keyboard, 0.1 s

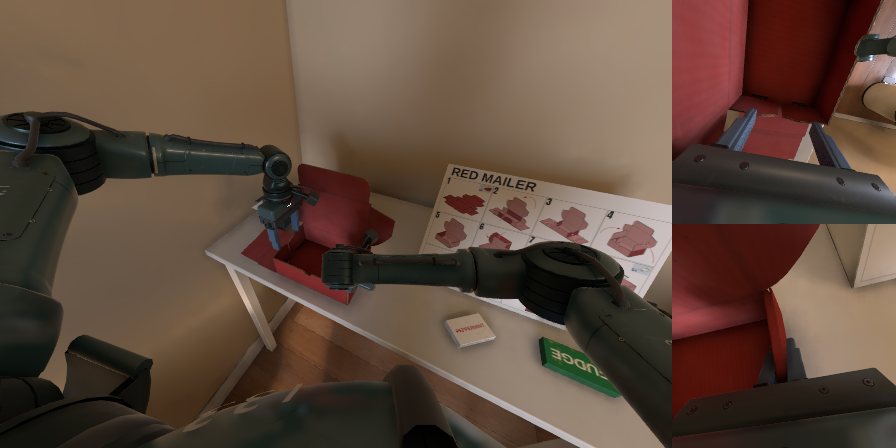R 65 478 365, 28 78 56, 89 0 -45, 9. L -134 418 443, -1 100 -2, -46 -2 -89, 75. Base. Camera 509, 0 65 76, 100 0 0

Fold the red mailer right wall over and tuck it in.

R> x5
